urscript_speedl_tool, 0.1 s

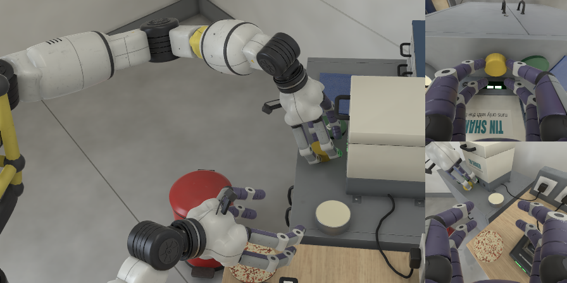R 19 1195 947, 70 50 51, 59 0 -81, 113, tips 29 -70 235, 29 69 235, -29 70 234, -29 -70 234. L 191 1312 1307, 37 93 -6, 16 0 99, 49, tips 30 36 235, 29 -39 235, -29 -36 235, -29 36 235. Camera 1353, -7 69 72, 100 10 0

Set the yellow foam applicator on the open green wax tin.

speedl(in_tool([0.000, 0.000, 0.000, 0.00, 0.00, 0.00]), a=5) # right
rq_move(111) # right
set_thumb([0.000, 0.000, 0.000]) # right
set_index([0.000, 0.000, 0.000]) # right
set_middle([0.000, 0.000, 0.000]) # right
set_ring([0.000, 0.000, 0.000]) # right
speedl(in_tool([0.000, 0.000, 0.000, 0.00, 0.00, 0.00]), a=5) # left
rq_move(205) # left
set_thumb([0.000, 0.000, 0.000]) # left
set_index([0.000, 0.022, -0.006]) # left
set_middle([0.000, 0.028, -0.005]) # left
set_ring([0.000, -0.024, -0.005]) # left
